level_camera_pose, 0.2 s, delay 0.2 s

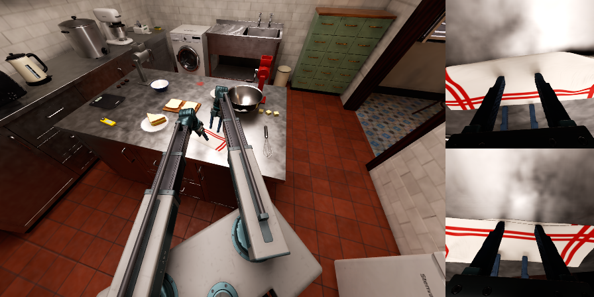R -54 682 711, -19 94 -26, 81 0 -58, 50. L -121 680 637, 20 94 28, -81 0 58, 50. Camera 703, 0 78 62, 100 0 0
R486670428481594474581500442050 L470670409520594528419500558050

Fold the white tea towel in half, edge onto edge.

R488671426484596478581500442050 L471671408518595525419500558050
